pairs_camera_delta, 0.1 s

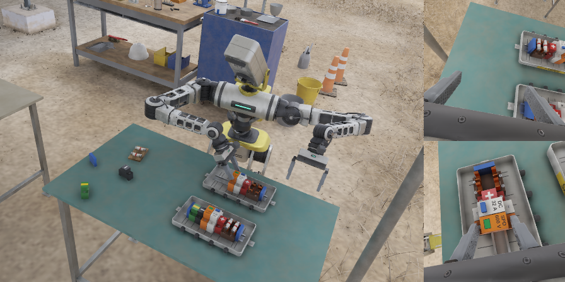R 96 137 1548, 41 86 29, -45 47 -76, 55. L 351 159 1380, -38 92 -5, -89 -35 30, 110. Base. Camera 1067, 12 -81 -58

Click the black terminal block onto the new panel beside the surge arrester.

R: position x=-14 y=-24 z=-8 rotation rx=-0.4 ry=+2.8 rz=+2.0 | L: position x=+0 y=+0 z=+0 | base forward=+0 left=+0 turn_left=+0.0
